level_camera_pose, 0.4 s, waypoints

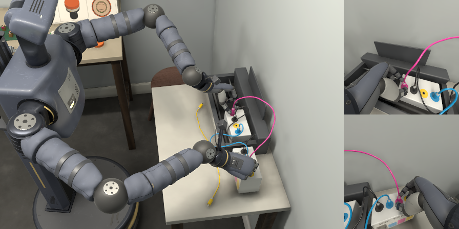R 228 1071 699, 32 83 46, 87 -7 -48, 7, tips 15 31 124, 15 63 125, 7 42 71, -10 41 63, -21 39 58. L 201 1072 953, 36 82 -44, -75 -3 -66, 7, tips 16 -31 124, 16 -63 126, 6 -43 71, -10 -41 62, -22 -39 56. Base. Camera 1190, -2 76 65, 100 3 0
R557768425532583546587493452007t500500500i500500500m500500500r500500500l500500500 L550768488536582456425497434007t500500500i500500500m500500500r500500500l500500500 B500500500

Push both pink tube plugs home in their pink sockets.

R557765425526584547588500452007m499501503r500499503l500500501 L551765488535585460425500434007m501500502r500499503l501500503
